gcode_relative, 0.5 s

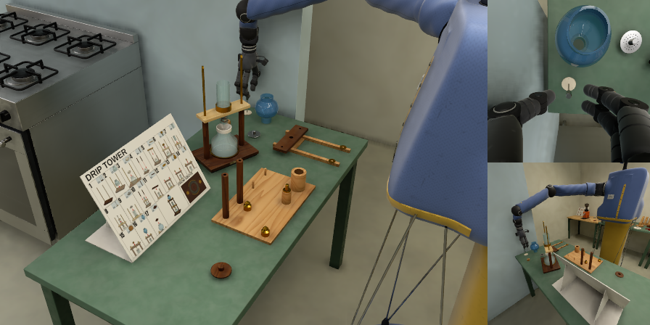R 923 -610 117, -1 0 -100, 6 100 0, 45, tips 0 -34 177, 15 34 178, -15 33 178. Base. Camera 11 1191 1136, 38 -73 -57, -89 -46 0

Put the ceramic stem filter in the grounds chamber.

G91 G1 X0.0 Y-0.5 Z-25.0 A0.0 B0.1 C0.5 S25.3
M100 (thumb) 0.0 8.1 -0.9
M100 (index) 0.0 -6.9 0.1
M100 (middle) 0.0 -6.1 0.1
